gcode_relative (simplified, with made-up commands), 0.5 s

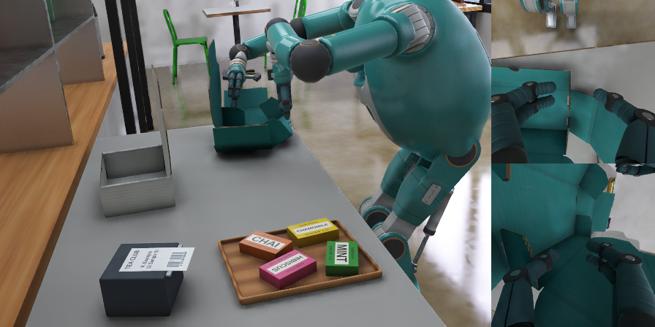R 539 -75 106, 9 87 -48, -12 49 87, 39, tips 0 -29 145, 12 27 147, -12 27 147. L 378 138 111, -5 -1 -100, 1 100 -1, 53, tips 0 39 137, 12 -30 131, -12 -33 133. Base. Camera 443 1693 550, 4 -93 -35, -100 -1 -8

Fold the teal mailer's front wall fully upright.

T1 G91 G1 X0.0 Y0.0 Z0.0 A0.0 B0.0 C0.0 S43.6
T2 G91 G1 X-8.7 Y5.9 Z-3.7 A-0.1 B0.4 C0.0 S37.0
T2 M100 (thumb) 0.0 -7.3 -5.9
T2 M100 (index) 0.0 6.6 0.2
T2 M100 (middle) 0.0 7.4 0.5
